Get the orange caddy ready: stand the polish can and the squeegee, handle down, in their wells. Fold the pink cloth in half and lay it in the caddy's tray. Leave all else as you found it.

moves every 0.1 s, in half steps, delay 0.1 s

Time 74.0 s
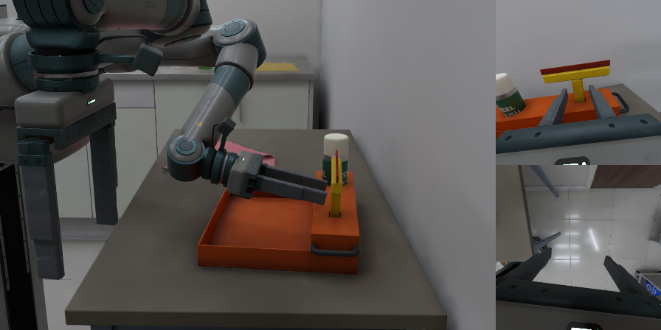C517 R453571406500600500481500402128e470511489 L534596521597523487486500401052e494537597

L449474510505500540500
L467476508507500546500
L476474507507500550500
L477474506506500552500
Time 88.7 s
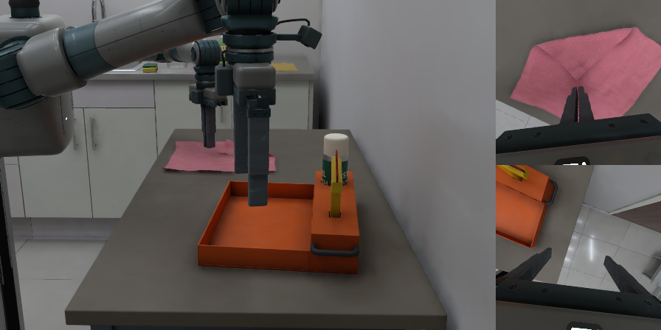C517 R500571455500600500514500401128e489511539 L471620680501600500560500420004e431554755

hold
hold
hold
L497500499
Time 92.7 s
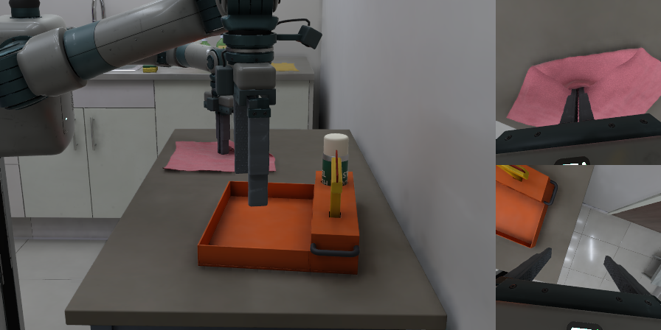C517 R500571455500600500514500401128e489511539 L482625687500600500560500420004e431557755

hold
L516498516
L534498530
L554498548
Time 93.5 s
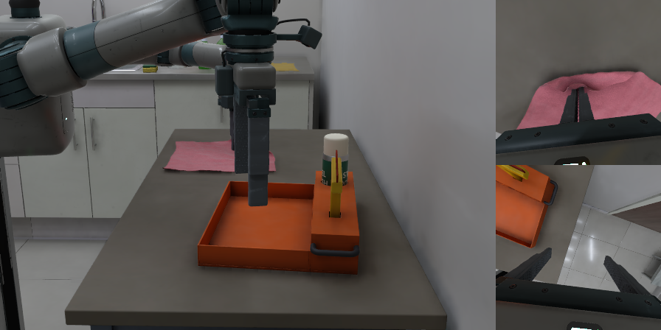C517 R500571455500600500514500401128e489511539 L493625696499600500560500420004e431557754

L574496564
L577496564e525490483
L577496564
L578496566
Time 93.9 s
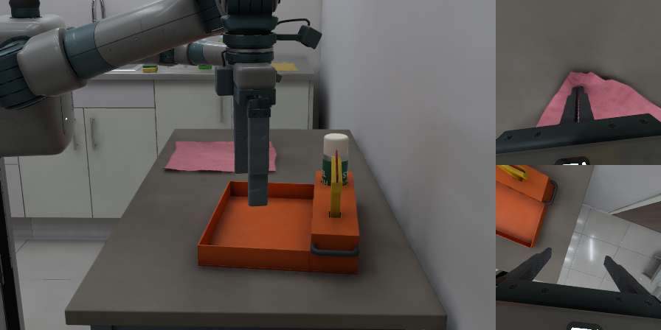C517 R500571455500600500514500401128e489511539 L505625705499600499560500420004e434557753

L576498567
L576496567
L575492565
L567468557
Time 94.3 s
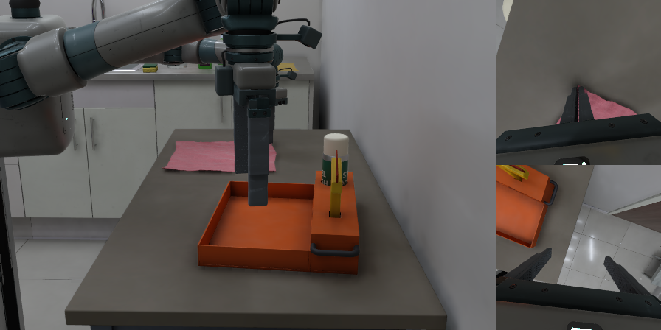C517 R500571455500600500514500401128e489511539 L517625715499600499560500420004e438555750

L554444545
L538428532
L523428521
L511446512
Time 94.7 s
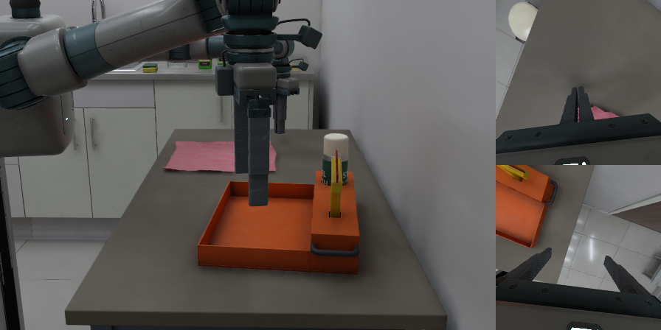C517 R500571455500600500514500401128e489511539 L526618722500600499560500420004e443553746

hold
hold
hold
hold
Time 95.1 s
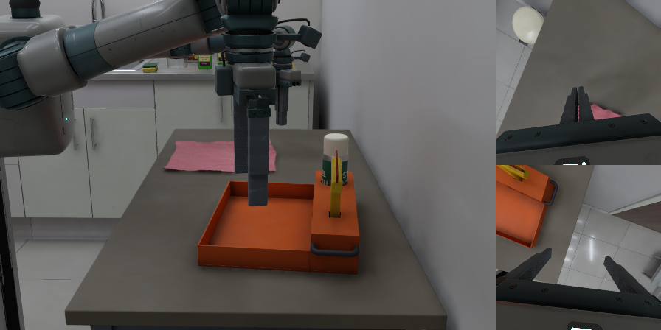C517 R500571455500600500514500401128e489511539 L527613723500600500560500420004e444550745

L484496494500492500500
L469494489500482500540
L447490482500470500540e472492526
L430488477500460500540e458492535
L417484473500452500519
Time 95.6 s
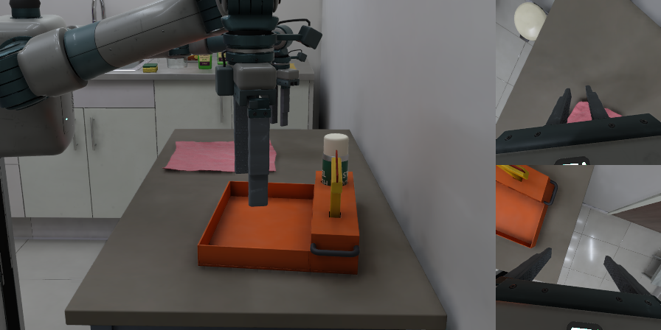C517 R500571455500600500514500401128e489511539 L524612722500600500565500424045e442550747

L413484471500448500500
L411484471500448500500
L411484471500448500500
L411484471498448501500
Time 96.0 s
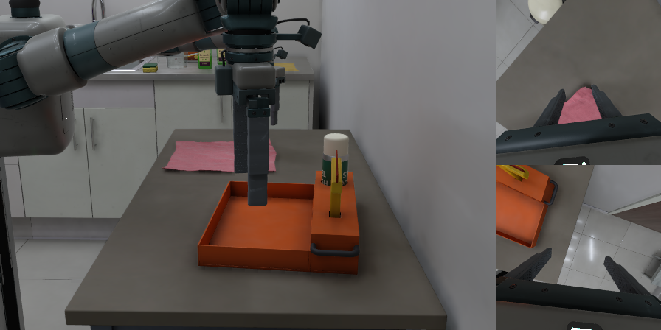C517 R499571455500600500514500401128e489511539 L511610718501600500582500443064e433549754

L409484472498448501500
L410484469498446501500
L410484469498448501500
L412488470498448501500
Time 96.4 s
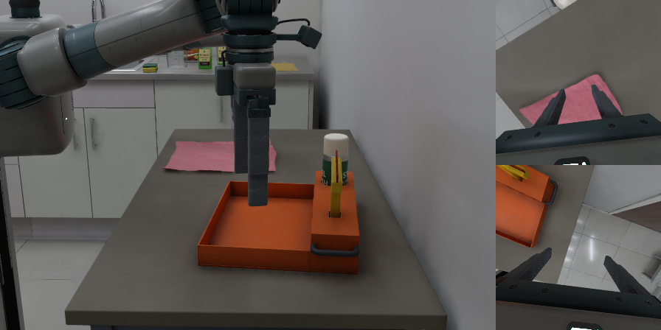C517 R500571455500600500514500401128e489511539 L498608714501600500595499468064e425549759

L417494473499452503500
L436512480499462503500e474498515
L458528487499476503500e481506508
L477530491
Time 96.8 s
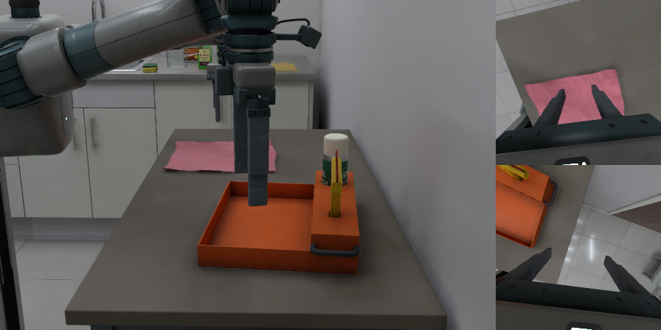C517 R499571455500600500514500401128e489511539 L486607710501600500600499493064e419548762

hold
L494510499500498500500
L497502499
hold
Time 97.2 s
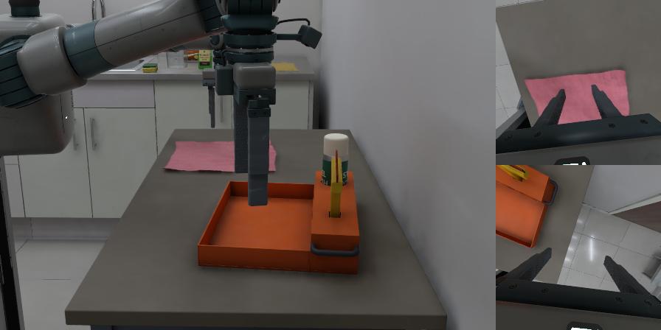C517 R500571455500600500514500401128e489511539 L483611709500600500600500498064e418549763

hold
R477488494496496508460
R451478487491492516460
R421462483486490529460
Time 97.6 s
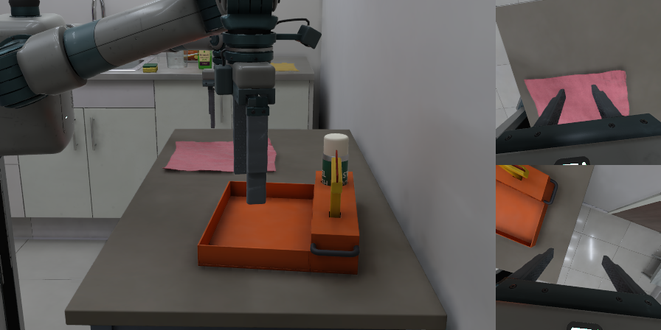C517 R498571455498600499515499401102e489511539 L483611709500600500600500499064e418549763

R398452481483488536476
R383440487481488544500
R374434495482490548500
R369426506484492552500
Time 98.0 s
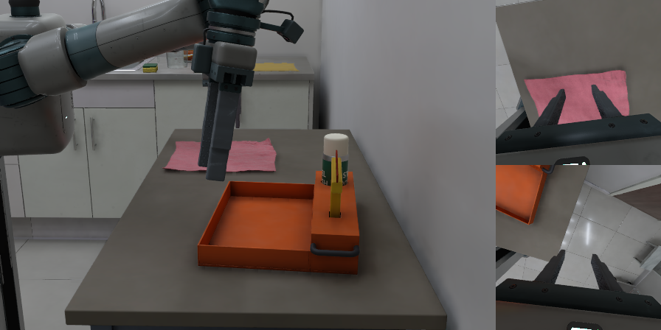C517 R484564452481598490521494403064e489513541 L483611709500600500600500498064e418549763

R365420518485496553500e508528540
R365416532488500554500e507528546
R366412548489504553500e507530553
R370410565491510552500e506532556
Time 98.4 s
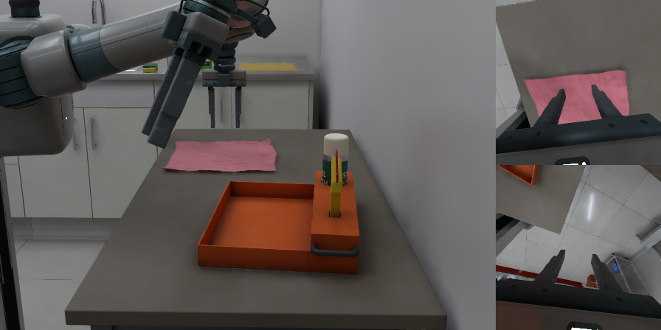C517 R464552455456588482526493404064e491516547 L483611709500600500600500498064e418550763

R376410580493514550500
R385414594493518548500
R394418607496520544500
R406424618497524538500e501540567
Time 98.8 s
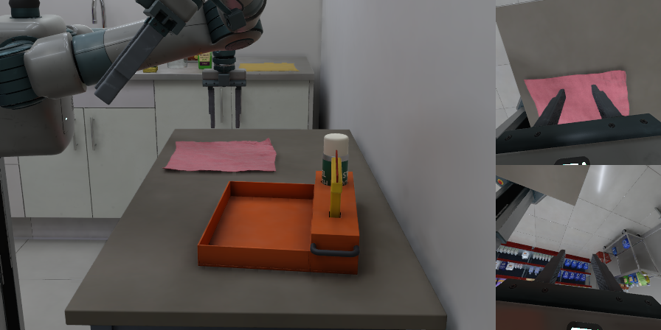C517 R446539467434573482521495402064e491520556 L483611709500600500600500498064e418550763

R415428629496526534500e498538569
R425436636497530528500e494534571
R435442644496532527500e491532573
R446448649496534522500e489534574
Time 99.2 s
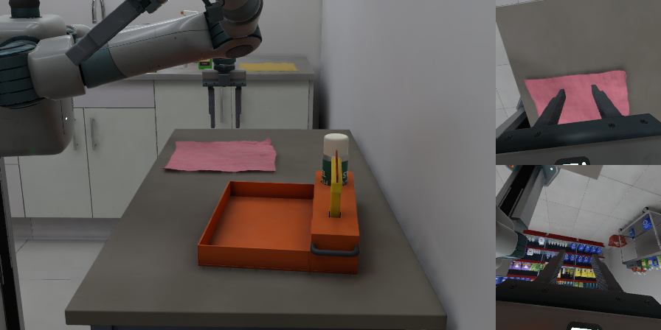C517 R433528487421561490509495401064e491525566 L483611709500600500600500498064e418550763

R455454655495534518500
R463462657494534513500
R472470660495536511500e487550564
R481476662494536509500e494576542
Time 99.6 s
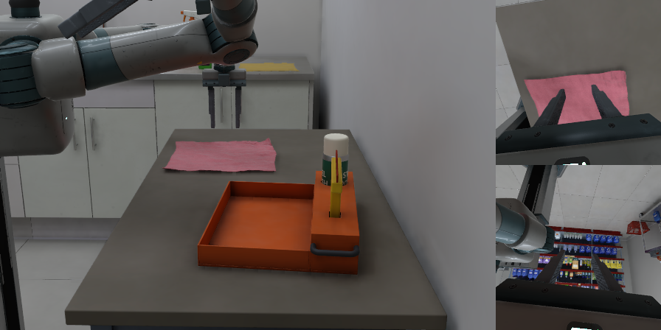C517 R426521510415553502493492401064e489530578 L483611709500600500600500498064e418550763

R488484662492536506500e503602512
R495490662489536502500e509620492
R502498662488536501500e509620477
R508506663487538499500e508614466
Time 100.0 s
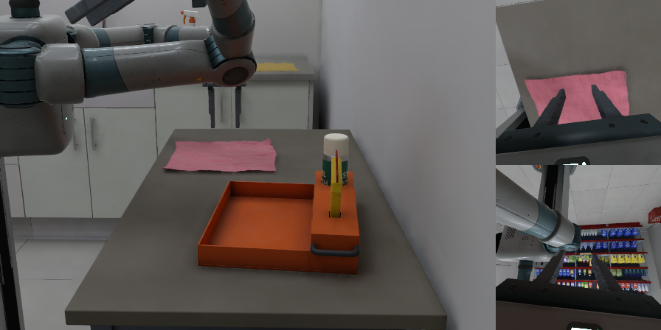C517 R425518535415551514476487404064e489542583 L483611709500600500600500498064e418550763

R514512661485538496500e510606443
R520516660484536494500e516606398
R524522655483536492500e518590375
R532532652482536491500e515572375
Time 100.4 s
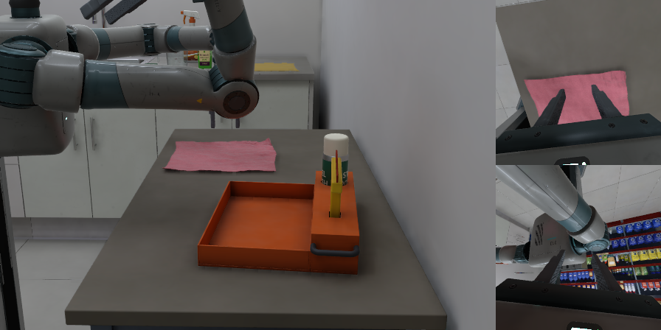C517 R427519560420555525459480411064e490558576 L483611709500600500600500498064e418550763

R536540651482536491500e509546398
R541544651479536490500e505526425
R545548650478536488500e505510439
R549554645476536485500e507492438
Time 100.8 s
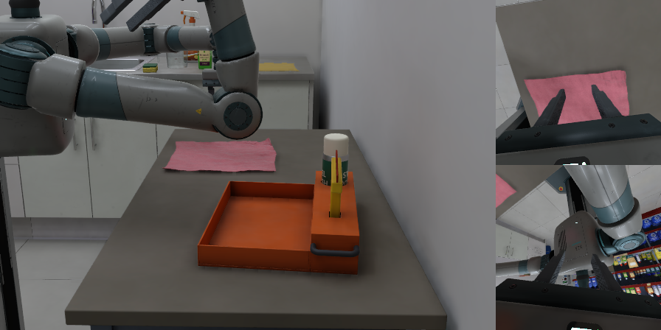C517 R432525583428562531443473422064e492566560 L483611709500600500600500498064e418550763

R553560640476536485500e508476430
R557566635474536483500e509456424
R559572631472536483500e510442428
R563578626471536481500e509428438
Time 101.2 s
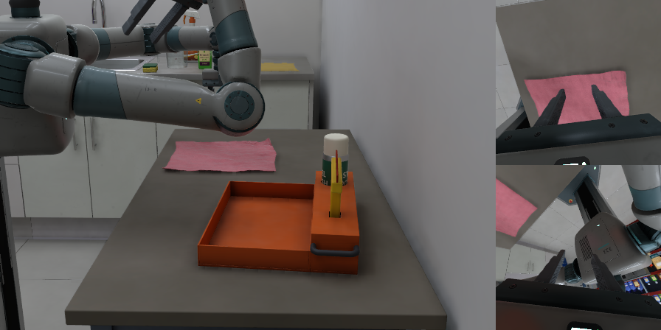C517 R440534605438571533429467437064e493563551 L483611709500600500600500499064e418550763

R565584623471538481500e507414452
R568592616471538478500e505406461
R572596608471536478500e502408484
R575604599472536476500e501432512
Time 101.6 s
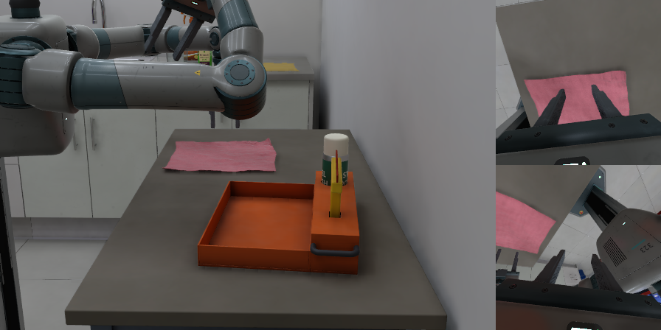C517 R449546624451582530416466457064e495551544 L483611709500600500600500498064e418550763

R577608590471534474500
R577616583469534472500
R577620576469534472500
R577626564470532469500e497484560
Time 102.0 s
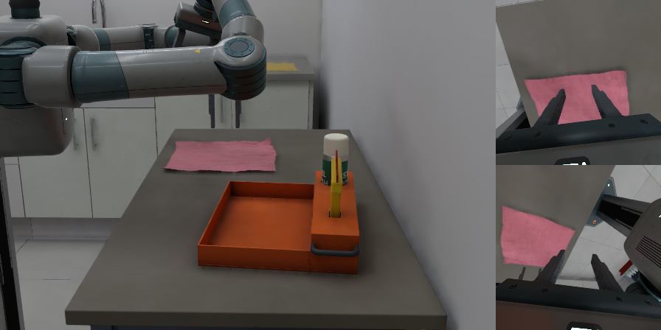C517 R461563638466591523407471477064e495542548 L483611709500600500600500498064e418550763

R578630552471528467500e496476551
R577634535471524464500
R577638521472522461500
R567642511475516466500
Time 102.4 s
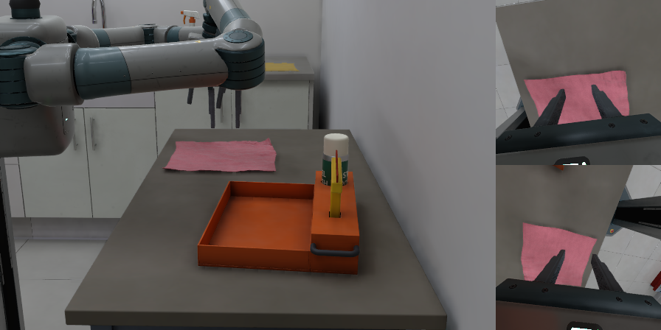C517 R473583646484598511401485494064e494540557 L483611709500600500600500498064e418550763

R555642504480512470500
R537626497487506480500
R519602497
R509566496
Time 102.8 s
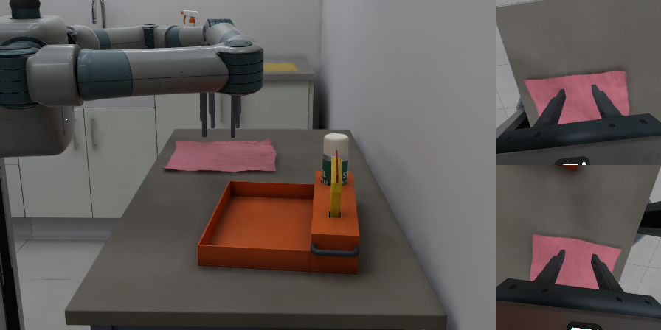C517 R481604647498600500400498501064e494544563 L483611709500600500600500498064e418550763

hold
hold
hold
hold
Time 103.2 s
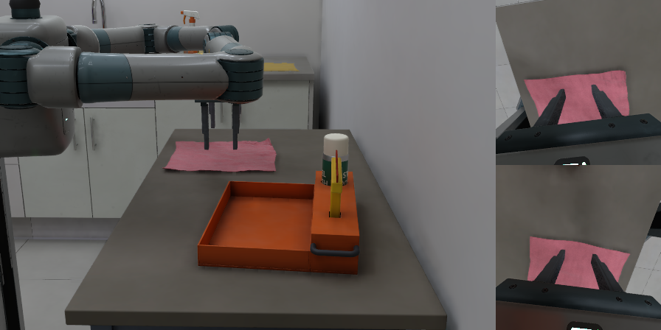C517 R482611647500600500400500501064e494549563 L483611709500600500600500498064e418550763

hold
hold
hold
R495496496
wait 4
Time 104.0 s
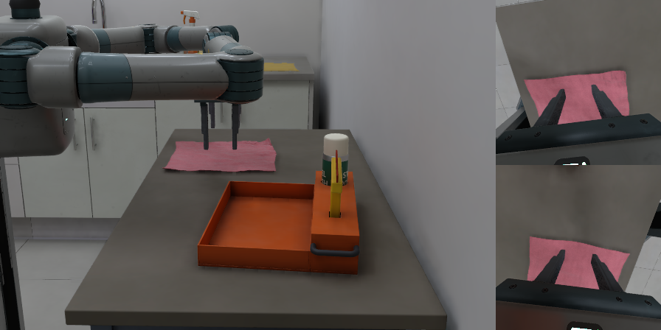C517 R482611647500600500400500501064e494549563 L483611709500600500600500498064e418550763

R499514496 L498512504
R499532496 L496530508
R501556494 L495552511
R501570497 L496566508
R501568497 L498564504e496522501
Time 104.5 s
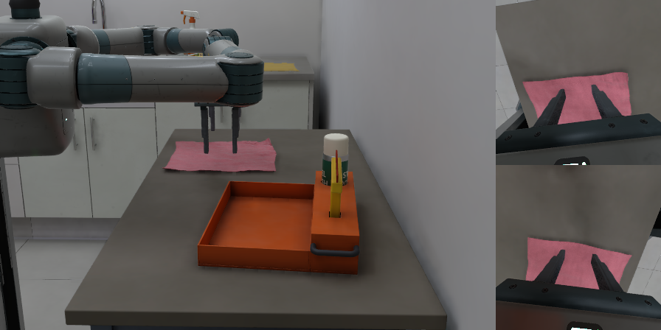C517 R482614647500600500400500501064e494551563 L483615710500600500600500498064e417551763

R499558498 L498556501
R498536497502500499500 L497534499
hold
hold
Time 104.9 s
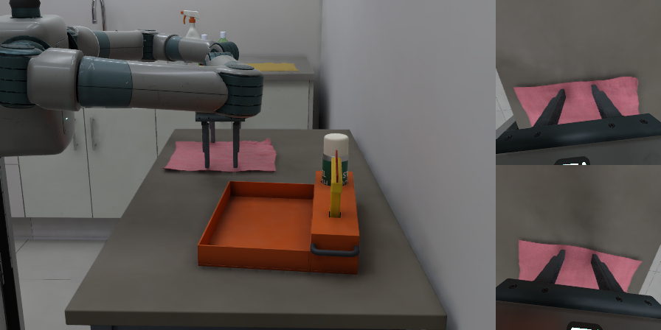C517 R482624647500600500400500501064e493557563 L483624711500600500600500499064e416554764

L498500497
R499498498
hold
hold
hold
